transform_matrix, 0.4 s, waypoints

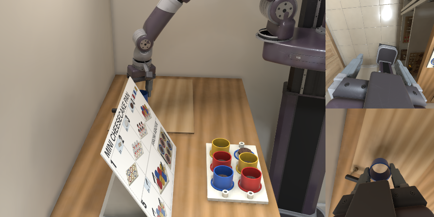R 251 -637 964, -8 -10 -99, -75 66 -1, 57. L 442 212 1093, 0 0 -100, 0 -100 0, 94. Base. Camera 1437 -150 1594, -84 -28 -47, -32 95 0
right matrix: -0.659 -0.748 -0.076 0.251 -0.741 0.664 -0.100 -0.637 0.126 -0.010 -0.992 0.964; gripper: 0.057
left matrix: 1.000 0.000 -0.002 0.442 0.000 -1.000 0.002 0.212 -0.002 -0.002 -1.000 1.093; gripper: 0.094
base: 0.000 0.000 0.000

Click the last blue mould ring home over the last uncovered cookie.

right matrix: -0.660 -0.747 -0.077 0.296 -0.742 0.664 -0.090 -0.495 0.119 -0.002 -0.993 0.973; gripper: 0.048
left matrix: 1.000 0.000 -0.001 0.442 0.000 -1.000 0.001 0.212 -0.001 -0.001 -1.000 1.093
